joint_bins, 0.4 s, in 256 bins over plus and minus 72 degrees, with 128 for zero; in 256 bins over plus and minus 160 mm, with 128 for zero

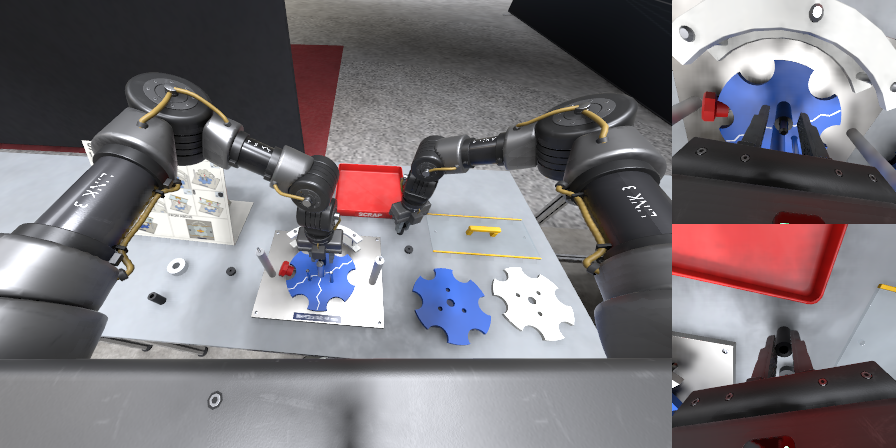R joints 92 22 -125 86 -56 4 -45, 553 -223 20, 0 0 -100, 35 -94 0, 19. L joints 94 2 -116 107 -64 -4 9, 418 39 62, 0 0 -100, -9 -100 0, 40. Torso joints 785. Base. Head 0 54. Camera 122 0 639, 58 0 -81, 0 -100 0

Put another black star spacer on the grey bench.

128 128 128 128 128 128 128 1 128 128 128 127 128 128 128 92 128 128 128 128 128 128
